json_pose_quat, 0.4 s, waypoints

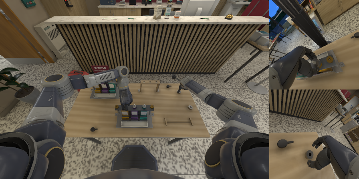R 632 -433 44, 0 1 -100, 71 -71 0, 54, tips 15 12 124, 24 81 125, 6 81 125, -10 40 66, -21 39 59. L 406 69 157, 0 0 -100, 98 20 0, 27, tips 15 -26 124, 23 -69 125, 5 -67 125, -11 -43 56, -22 -42 51. Base. Head 0 52. Camera 111 -1 719, 61 0 -79, 0 -100 0
{"right": {"position": [0.632, -0.433, 0.044], "rotation": [0.002, -0.924, -0.383, -0.002], "gripper": 0.054, "thumb": [0.015, 0.012, 0.124], "index": [0.024, 0.081, 0.125], "middle": [0.006, 0.081, 0.125], "ring": [-0.010, 0.040, 0.066], "little": [-0.021, 0.039, 0.059]}, "left": {"position": [0.406, 0.069, 0.157], "rotation": [0.000, 0.632, 0.775, -0.001], "gripper": 0.027, "thumb": [0.015, -0.026, 0.124], "index": [0.023, -0.069, 0.125], "middle": [0.005, -0.067, 0.125], "ring": [-0.011, -0.043, 0.056], "little": [-0.022, -0.042, 0.051]}, "base": [0.000, 0.000, 0.000], "head": [0.001, 0.907]}

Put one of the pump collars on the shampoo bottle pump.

{"right": {"position": [0.632, -0.434, 0.044], "ring": [-0.010, 0.040, 0.065], "little": [-0.022, 0.039, 0.059]}, "left": {"position": [0.406, 0.070, 0.157], "rotation": [-0.001, 0.705, 0.709, 0.003], "gripper": 0.012, "thumb": [0.015, -0.052, 0.115], "index": [0.021, -0.054, 0.121], "middle": [0.006, -0.057, 0.121], "ring": [-0.010, -0.043, 0.056], "little": [-0.021, -0.041, 0.051]}}
